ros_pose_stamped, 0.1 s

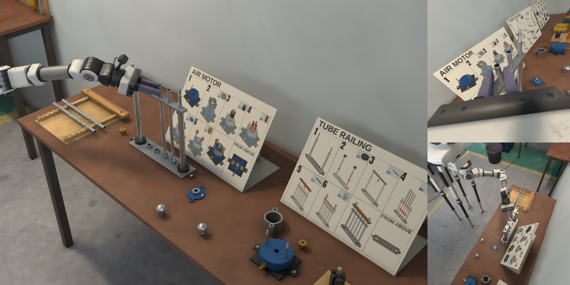R 815 -221 284, 61 -73 -31, -77 -64 0, 22. Base. Camera -95 -1387 1117, 58 57 -58, 70 -71 0
pose: {position: {x: 0.8150, y: -0.2215, z: 0.2843}, orientation: {x: 0.734, y: -0.340, z: 0.533, w: 0.249}}
gripper: {position: 0.0221}
base: {forward: 0.0000, left: 0.0000, turn_left: 0.000}

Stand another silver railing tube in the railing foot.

pose: {position: {x: 0.7990, y: -0.2023, z: 0.2896}, orientation: {x: 0.736, y: -0.348, z: 0.526, w: 0.246}}
gripper: {position: 0.0331}
base: {forward: 0.0000, left: 0.0001, turn_left: 0.000}
